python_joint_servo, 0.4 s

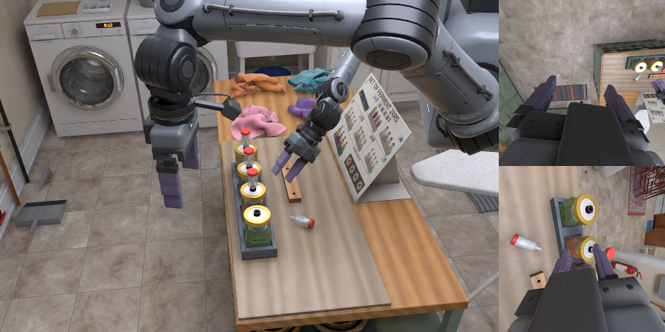R joints 51 60 -97 122 -8 -37 -6, 418 -137 211, 53 41 -74, 70 28 66, 44. L joints -34 147 27 78 -79 48 114, 527 418 606, 0 0 -100, 0 -100 0, 94. Torso joints 713. Base. Camera 297 1054 1121, 15 -79 -59, -99 -16 -3
right.servo_j([0.884, 1.042, -1.692, 2.127, -0.148, -0.646, -0.106])
right.gripper.move(0.044)
left.servo_j([-0.590, 2.560, 0.479, 1.360, -1.375, 0.830, 1.983])
left.gripper.move(0.094)
torso.move(0.713)
base.move(0.000, 0.000, 0.000)

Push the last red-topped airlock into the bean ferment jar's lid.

right.servo_j([0.800, 0.768, -1.652, 2.106, -0.664, -1.285, -0.272])
left.servo_j([-0.590, 2.558, 0.480, 1.362, -1.374, 0.828, 1.985])
